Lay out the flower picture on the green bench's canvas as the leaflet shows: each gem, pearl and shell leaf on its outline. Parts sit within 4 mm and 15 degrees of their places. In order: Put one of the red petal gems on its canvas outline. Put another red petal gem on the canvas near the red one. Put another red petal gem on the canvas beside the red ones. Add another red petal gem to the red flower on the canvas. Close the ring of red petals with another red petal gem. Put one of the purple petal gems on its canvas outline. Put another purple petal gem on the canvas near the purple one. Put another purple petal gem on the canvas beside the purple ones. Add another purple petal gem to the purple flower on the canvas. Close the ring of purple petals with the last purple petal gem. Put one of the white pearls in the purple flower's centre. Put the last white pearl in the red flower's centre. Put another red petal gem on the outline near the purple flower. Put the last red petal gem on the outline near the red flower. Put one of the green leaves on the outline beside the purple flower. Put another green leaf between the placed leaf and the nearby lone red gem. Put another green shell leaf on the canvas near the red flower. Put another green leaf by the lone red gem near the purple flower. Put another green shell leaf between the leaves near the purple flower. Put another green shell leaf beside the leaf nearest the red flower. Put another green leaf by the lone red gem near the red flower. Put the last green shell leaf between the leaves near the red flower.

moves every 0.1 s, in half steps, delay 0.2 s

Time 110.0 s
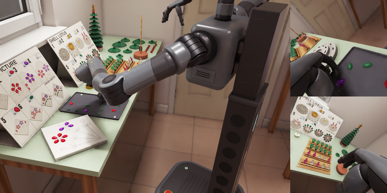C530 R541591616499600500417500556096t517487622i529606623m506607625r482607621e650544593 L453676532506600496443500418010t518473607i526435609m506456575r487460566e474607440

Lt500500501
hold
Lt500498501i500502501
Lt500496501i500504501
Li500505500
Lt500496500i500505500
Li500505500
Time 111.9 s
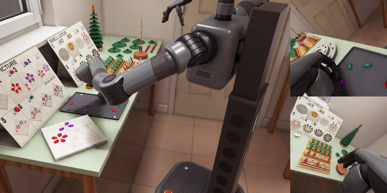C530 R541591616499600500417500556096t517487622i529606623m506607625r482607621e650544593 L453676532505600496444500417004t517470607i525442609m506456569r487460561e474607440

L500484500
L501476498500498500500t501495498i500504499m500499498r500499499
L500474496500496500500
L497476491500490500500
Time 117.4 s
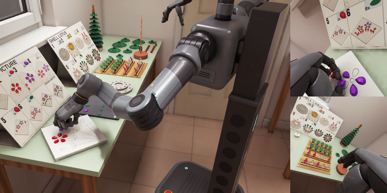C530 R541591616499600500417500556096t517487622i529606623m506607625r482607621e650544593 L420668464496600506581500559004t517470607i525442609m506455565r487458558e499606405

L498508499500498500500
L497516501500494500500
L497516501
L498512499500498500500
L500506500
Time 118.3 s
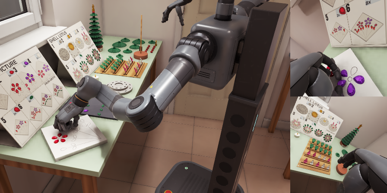C530 R541591616499600500417500556096t517487622i529606623m506607625r482607621e650544593 L419671464496600505579500561004t517470607i525442609m506455565r487458558e499608407

Lt501498499i500503498
Lt499500500i500501500
Lt500501500i500499500
Lt500502500i500498500
Lt500503500i500497500
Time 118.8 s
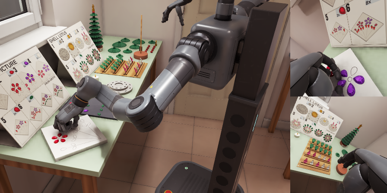C530 R541591616499600500417500556096t517487622i529606623m506607625r482607621e650544593 L419671464496600505579500561004t517470608i525442609m506455565r487458558e499608407

Li500494500m500501504r500501504
Lt501500500m500501507r500501505
Lt500499500m500501507r500501506
L500498500m500500505r500500505
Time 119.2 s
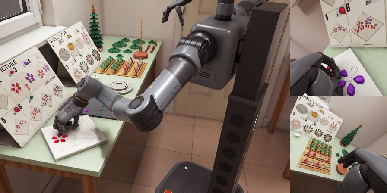C530 R541591616499600500417500556096t517487622i529606623m506607625r482607621e650544593 L419671464496600505579500561009t517473607i525439609m506455566r487459559e499608407

L500494500m500500503r500500503
L500486500m500500502r500500502
L500480500
L503474507500508500500
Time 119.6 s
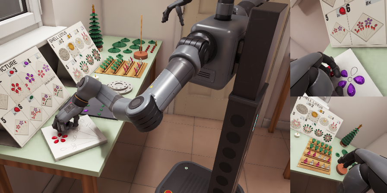C530 R541591616499600500417500556096t517487622i529606623m506607625r482607621e650544593 L419671464496600505579500561009t517472607i526436609m506456573r487459566e499608407

L505468518500526500500e500468486
L508470532500542500500e499462483
L512484548500552500500e499470487
L511496545500546500500
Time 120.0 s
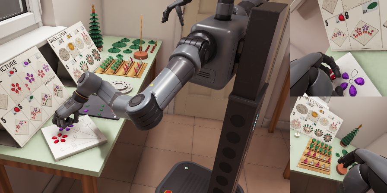C530 R541591616499600500417500556096t517487622i529606623m506607625r482607621e650544593 L420665466496600506584500554009t517472608i526436609m506457574r487460567e499604405

L506500523
hold
hold
hold
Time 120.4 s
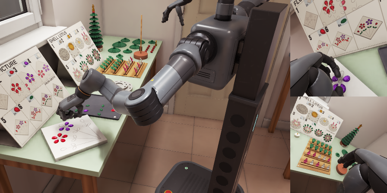C530 R541591616499600500417500556096t517487622i529606623m506607625r482607621e650544593 L422663474498600506596500527009t517472608i526436609m506457574r487460567e498600403

L506500528500526500500t500501500i500499499
L512500558500552500500
L515500569500560500500i500499500
L517500570502560501500
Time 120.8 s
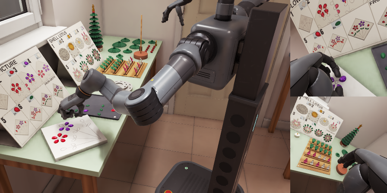C530 R541591616499600500417500556096t517487622i529606623m506607625r482607621e650544593 L423663478499600507599500515009t517472607i526435609m506457574r487460567e498600403

L517506570503562499500
L518514569501562498500
L515520565500560500500e474496521
L513520561502558501500
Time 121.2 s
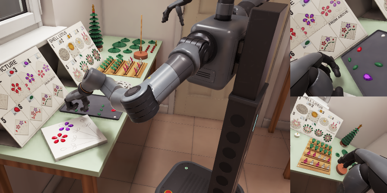C530 R541591616499600500417500556096t517487622i529606623m506607625r482607621e650544593 L426665493502600506595500470010t517472607i526434609m506457574r487460567e495599405

L510520547502550501500
L509518534503540499500
L502510518503522499500
hold
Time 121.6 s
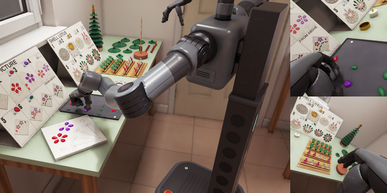C530 R541591616499600500417500556096t517487622i529606623m506607625r482607621e650544593 L429669504504600505576500435010t517472607i526434609m506457574r487460567e490599410

hold
L501500498500500500500
L500502500
L502514501
L502526501500498500500
